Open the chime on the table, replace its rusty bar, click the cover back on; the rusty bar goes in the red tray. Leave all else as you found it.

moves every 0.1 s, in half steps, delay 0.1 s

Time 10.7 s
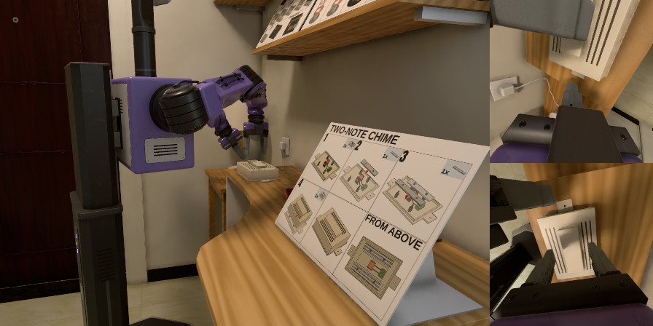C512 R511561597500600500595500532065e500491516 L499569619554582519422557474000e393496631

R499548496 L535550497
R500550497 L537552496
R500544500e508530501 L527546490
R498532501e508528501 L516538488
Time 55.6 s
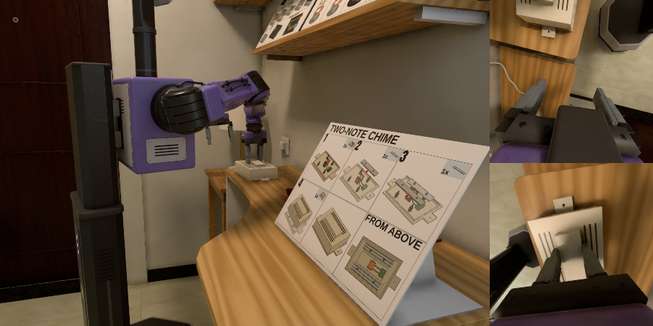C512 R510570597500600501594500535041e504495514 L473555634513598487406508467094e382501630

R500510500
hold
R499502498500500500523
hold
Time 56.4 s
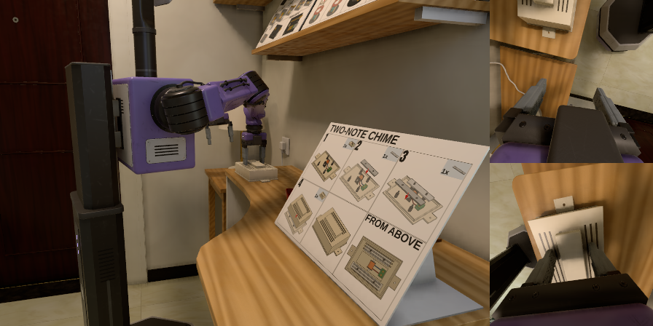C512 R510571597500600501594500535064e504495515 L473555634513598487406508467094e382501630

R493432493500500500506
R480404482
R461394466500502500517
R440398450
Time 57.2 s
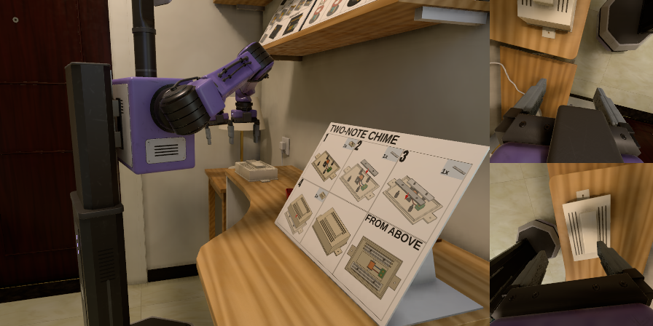C512 R497546586500600502594499535094e506475503 L473555634513598487406508467094e382501630

hold
R495498496
hold
hold
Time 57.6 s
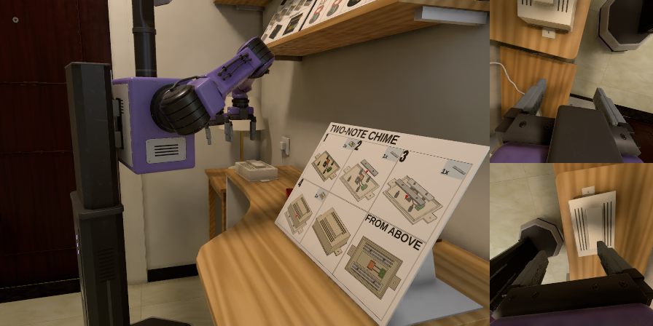C512 R495545585500600501594500535094e506473502 L473555634513598487406508467094e382501630

hold
hold
hold
hold
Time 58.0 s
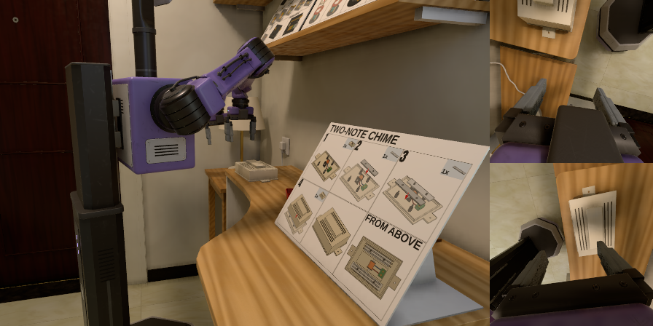C512 R495545585499600501594500535094e506473502 L473555634513598487406508467094e382501630

hold
hold
hold
hold
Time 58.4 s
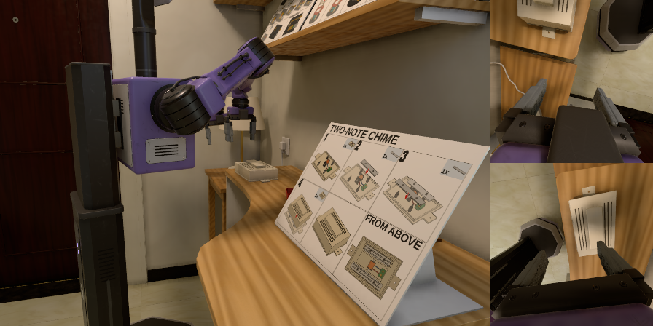C512 R495545585499600501594500535094e506473503 L473555634513598487406508467094e382501630

done
